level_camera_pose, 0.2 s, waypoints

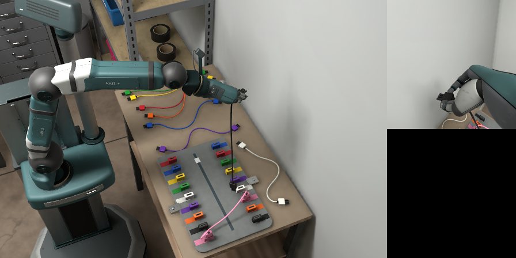R 139 971 969, 51 64 58, 75 0 -66, 11, tips 17 28 124, 15 64 125, 7 45 62. Base. Camera 1434, 0 76 65, 100 0 0
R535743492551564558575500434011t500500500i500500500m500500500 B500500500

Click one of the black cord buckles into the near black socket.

R535743493551564558575500434000t501516496i502484495 B517500500
